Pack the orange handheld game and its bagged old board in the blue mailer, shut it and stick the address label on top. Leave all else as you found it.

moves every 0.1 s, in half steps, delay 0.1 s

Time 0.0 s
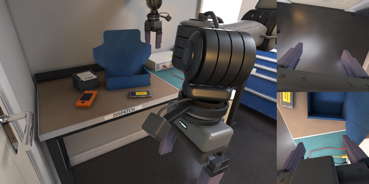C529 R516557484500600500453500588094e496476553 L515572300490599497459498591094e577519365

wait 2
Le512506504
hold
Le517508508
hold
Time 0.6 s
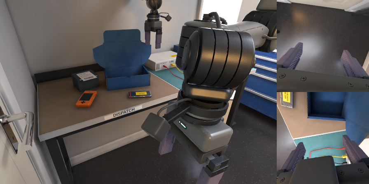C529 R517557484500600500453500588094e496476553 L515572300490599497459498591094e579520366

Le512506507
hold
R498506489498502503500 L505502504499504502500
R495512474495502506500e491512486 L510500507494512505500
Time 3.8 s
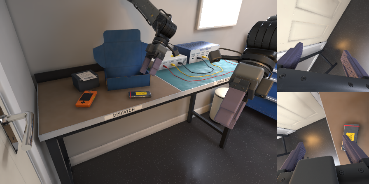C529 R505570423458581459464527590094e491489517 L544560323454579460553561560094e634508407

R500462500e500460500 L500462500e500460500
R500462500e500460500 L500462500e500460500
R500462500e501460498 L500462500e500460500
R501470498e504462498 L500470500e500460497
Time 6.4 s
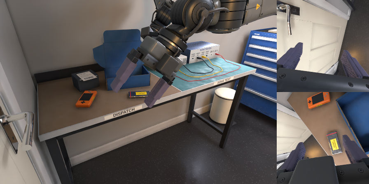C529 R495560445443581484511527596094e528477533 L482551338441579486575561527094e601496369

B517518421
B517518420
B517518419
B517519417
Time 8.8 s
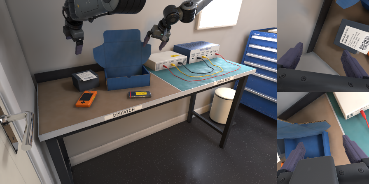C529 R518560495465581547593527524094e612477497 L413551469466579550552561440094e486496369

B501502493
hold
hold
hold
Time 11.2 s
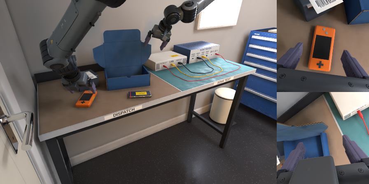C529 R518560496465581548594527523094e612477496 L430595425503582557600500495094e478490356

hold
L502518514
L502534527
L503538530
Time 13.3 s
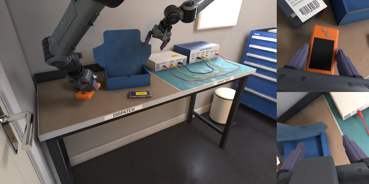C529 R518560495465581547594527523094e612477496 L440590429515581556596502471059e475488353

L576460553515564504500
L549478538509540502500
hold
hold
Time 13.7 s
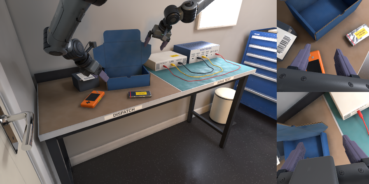C529 R518560496465581548594527523094e612477496 L452583438534578553580507440059e470489353

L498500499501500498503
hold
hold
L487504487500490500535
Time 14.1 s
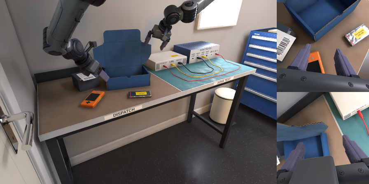C529 R518560496465581547594527523094e612477496 L452583438534577554580507440059e469489353

L472510474499480502500
L462520454496470499500
L456526442494464498500
L459530448492462497500
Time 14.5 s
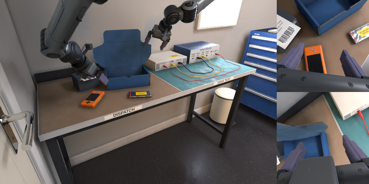C529 R518560496465581547594527523094e612477496 L444587428523578558590505458094e474487351

L468532466494464495500
L480534487495470496500
L488532499497480498500
L495518504497490498500
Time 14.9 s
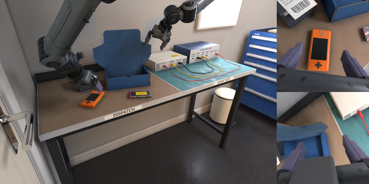C529 R518560495465581547594527523094e612477496 L439593424513580559597501477094e477489354

hold
hold
hold
L505518514
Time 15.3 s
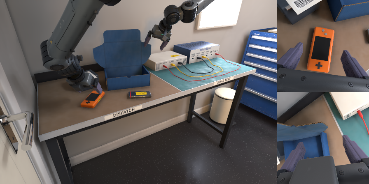C529 R518560496465581547594527523094e612477496 L439594424512581558598500480094e477489354

L506536525
L504540528
L502538517
L501534506
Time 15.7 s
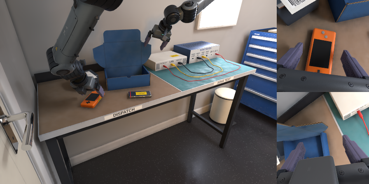C529 R518560496465581548594527523094e612477496 L440603429512580558598500480094e475493360

L500528503500500500467
L499516502
L500506500
L501502498
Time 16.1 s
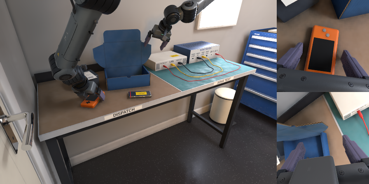C529 R518560496465581548594527523094e612477496 L440607429512580558598500480091e473494363

L500502500
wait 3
L500502500500500500491
hold
hold
L498480499
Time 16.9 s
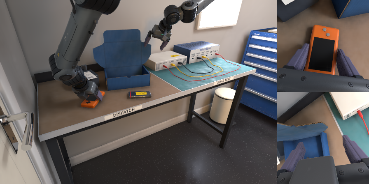C529 R518560496465581547594527523094e612477496 L440607429512580558598500480068e472494363

L498458496
L498440496500504500500
L500430503500510500500
L513432520502524497500
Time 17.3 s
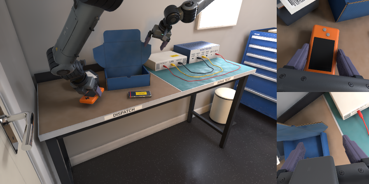C529 R518560495465581547594527523094e612477496 L440595429514581557597500476067e477490357

L531442539506538495500
L549450558510548493500
L565456570512554491500
L573464576510554493500
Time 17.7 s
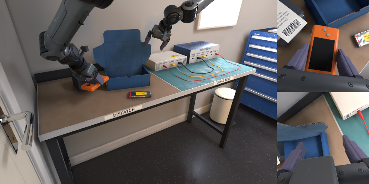C529 R518560495465581547594527523094e612477496 L448585438534577554586498449067e467492358

L576472578510552497500
L577478581507550500500
L575484583505546504500
L574492581502542507500
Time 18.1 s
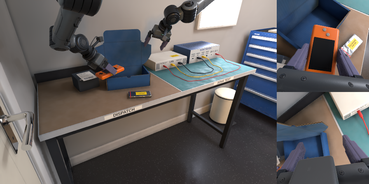C529 R518560496465581548594527523094e612477496 L467579458555574539557502418067e459497371

L571498579498540509500
L561504574493536510500
L549510568492530511500
L534514548494524508500
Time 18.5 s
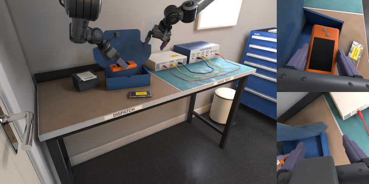C529 R518560496465581548594527523094e612477496 L479579473558578522534502406067e456501392

L518516529498516503500
L505508514499508502500
hold
hold
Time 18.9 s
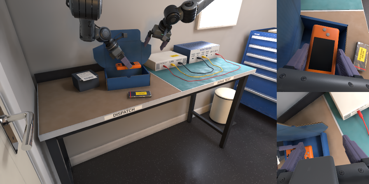C529 R518560496465581548594527523094e612477496 L483582479557581514524500403067e455501400

L500500500
L500504500
L498518499500498500500
L497534500500496500500
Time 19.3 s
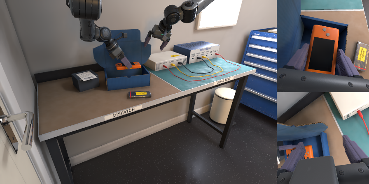C529 R518560496465581547594527523094e612477496 L483583479557581515524500403067e455501400

L498546499
L498554499500498500500
L498558499500498500500
L497556500
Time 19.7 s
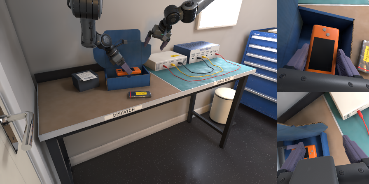C529 R518560495465581548594527523094e612477496 L483596478557580516526500404067e455501404

L497546500
L500538500
L500530500
L500522500500500500517
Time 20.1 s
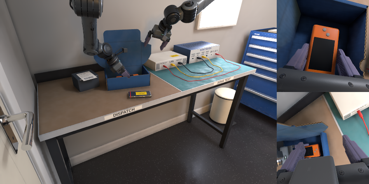C529 R518560496465581548594527523094e612477496 L483604478557581516527500404067e454500411

L500510500
L500502500
hold
hold
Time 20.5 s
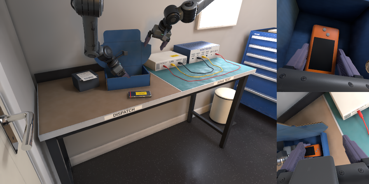C529 R518560496465581547594527523094e612477496 L483606479557580516526500404084e454500413

hold
hold
hold
L500480500
L500454500
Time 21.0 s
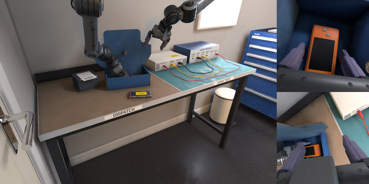C529 R518560496465581548594527523094e612477496 L483604479557581516527500404084e454500411

L499434494
L502422491500500500504
L508428476506504502500e502502431
L515444454511508506500
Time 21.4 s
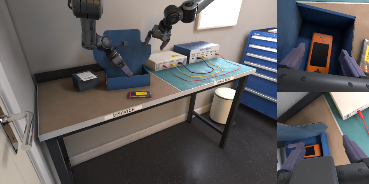C529 R518560496465581547594527523094e612477496 L483587475556581517525504403088e456501397

L521470420511512506500
L524492400509514504500
L528508391502514501500
L530516392494514501500
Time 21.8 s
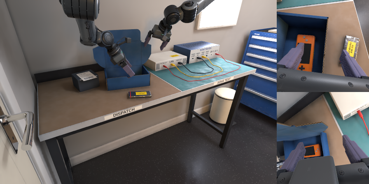C529 R518560495465581547594527523094e612477496 L488586456555582516516508402088e458499377

L529526409491512498500
L526536427488510496500
L521536453490506497500
L515530474494504498500
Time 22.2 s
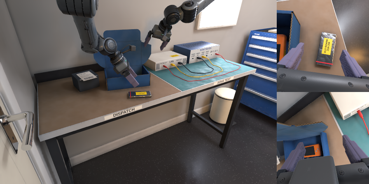C529 R518560496465581547594527523094e612477496 L494592440557582506509501400088e459497371

L508516489
L501504498
hold
hold
L510518500
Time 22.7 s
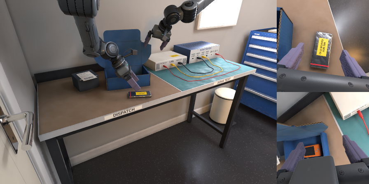C529 R518560496465581547594527523094e612477496 L495595438557582505508500400088e459497372

L522536501
L524542501500502500500
L517538501
L504532501
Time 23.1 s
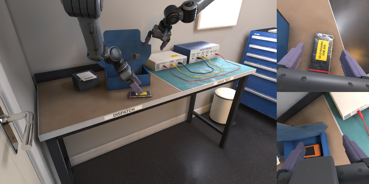C529 R518560496465581548594527523094e612477496 L499603439558582504507500400088e461499377

L500526500502500501464
L500516500
L502506501
L500504500
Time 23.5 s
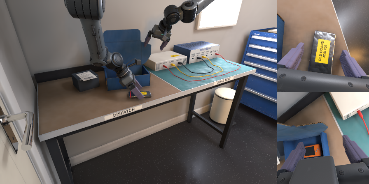C529 R518560495465581547594527523094e612477496 L499607439557582504507500400085e461500379

L500502500
hold
hold
hold
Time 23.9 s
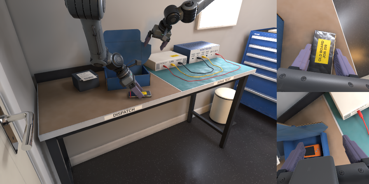C529 R518560496465581547594527523094e612477496 L499607439557582504507501400055e461500379

L500476500500500500496
L499450502
L495430514501498498500
L491416531504498498500
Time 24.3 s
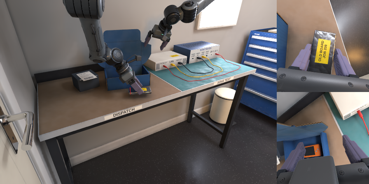C529 R518560495465581547594527523094e612477496 L499597440557582505508501400055e461498374

L481414558510496497500
L471422581514494495500
L464446601509492494500
L459472610502488497500
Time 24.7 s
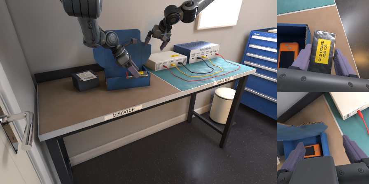C529 R518560495465581547594527523094e612477496 L493581456559580514512508401055e459499378

L457492603494486501500
L459506584488484503500
L466510562488488503500
L474510538493492502500
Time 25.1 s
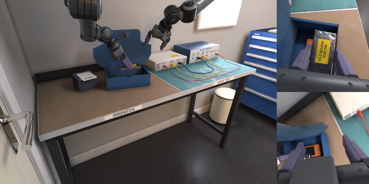C529 R518560496465581548594527523094e612477496 L484581475557581514522502403055e456501396

L485506516496494502500
L495502504
hold
hold
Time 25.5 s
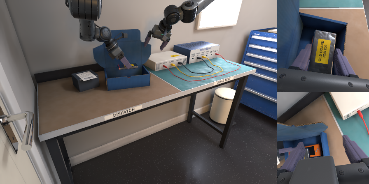C529 R518560496465581548594527523094e612477496 L482582477556582514525500403055e455501398

L499518504
L498538509
L500552510
L500556507
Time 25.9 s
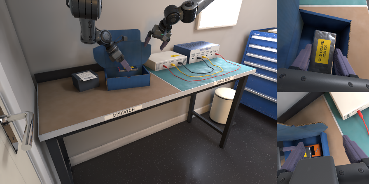C529 R518560496465581548594527523094e612477496 L482590479556582514525500403055e455501402

L499552502
L498544499
L500534500
L500524500500500500517
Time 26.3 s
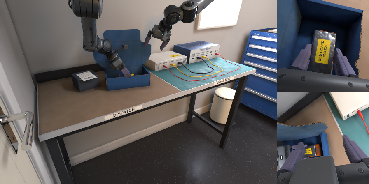C529 R518560496465581548594527523094e612477496 L482600479556582514525500403055e454501408

L500512500
L498504499
hold
hold
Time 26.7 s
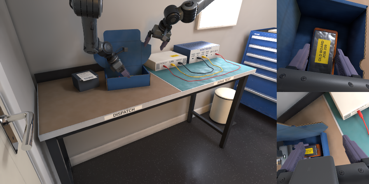C529 R518560496465581547594527523094e612477496 L482601479556582514525500403072e454501409

hold
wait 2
R504498501500496497460 L501478498
R512498501501492496460 L501454498500500500464
R516498502501490496460 L501434496500502500500
